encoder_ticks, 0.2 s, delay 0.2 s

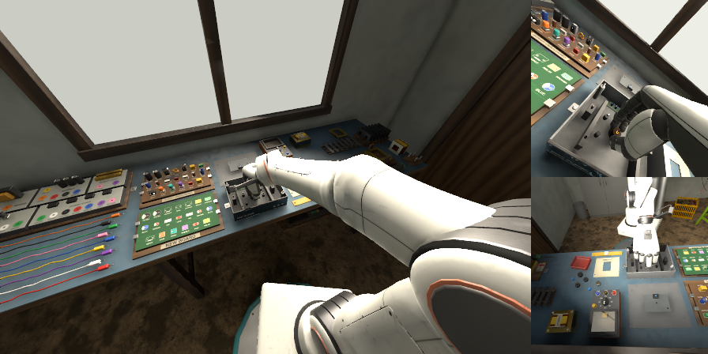R joints -28 -7 131 -10 21 1, 487 249 25, 1 0 -100, 90 44 1, 15, tips 21 45 176, 34 79 178, 9 83 178, -14 58 84, -30 58 76. Torso joints 338. Base. Head 4 45. Camera 21 163 606, 70 5 -71, 8 -100 0
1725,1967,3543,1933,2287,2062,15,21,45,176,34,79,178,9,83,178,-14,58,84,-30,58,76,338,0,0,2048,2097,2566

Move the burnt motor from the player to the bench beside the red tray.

1725,1962,3539,1931,2300,2058,1,22,54,174,32,73,176,8,76,176,-14,60,80,-31,60,72,338,0,0,2048,2098,2566
